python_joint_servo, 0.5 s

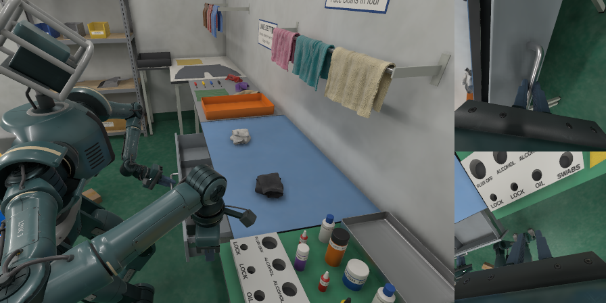R joints 99 75 -89 105 -81 96 -139, 417 -375 959, 1 8 -100, -18 -98 -8, 22. L joints 49 58 -123 130 -35 -81 26, 326 225 709, 83 0 -56, -56 0 -83, 12. Torso joints 325. Base. Camera 369 -776 1472, 18 83 -52, 98 -22 0
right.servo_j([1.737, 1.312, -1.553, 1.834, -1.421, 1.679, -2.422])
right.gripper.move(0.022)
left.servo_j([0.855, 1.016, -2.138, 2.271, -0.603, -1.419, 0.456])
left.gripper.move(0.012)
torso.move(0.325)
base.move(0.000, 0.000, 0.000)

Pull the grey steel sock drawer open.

right.servo_j([1.738, 1.316, -1.553, 1.839, -1.421, 1.679, -2.421])
left.servo_j([0.811, 1.027, -2.164, 2.310, -0.645, -1.462, 0.456])
left.gripper.move(0.000)
